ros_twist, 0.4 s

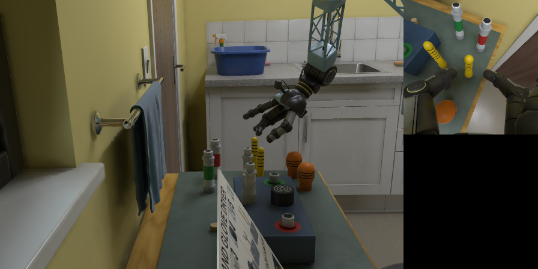R 569 -271 158, 73 6 -68, 8 -100 0, 51, tips 0 -39 176, 30 125 157, 0 36 178, -30 119 162. Camera 1135 987 577, -25 -92 -29, -96 27 -3

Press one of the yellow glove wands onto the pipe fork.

twist: {linear: {x: 0.059, y: 0.013, z: -0.062}, angular: {x: -0.02, y: -0.01, z: 0.00}}
gripper: {position: 0.039}
thumb: {thumb_x: 0.000, thumb_y: 0.019, thumb_z: 0.000}
index: {index_x: 0.000, index_y: 0.000, index_z: 0.000}
middle: {middle_x: 0.000, middle_y: -0.015, middle_z: -0.001}
ring: {ring_x: 0.000, ring_y: 0.000, ring_z: 0.000}
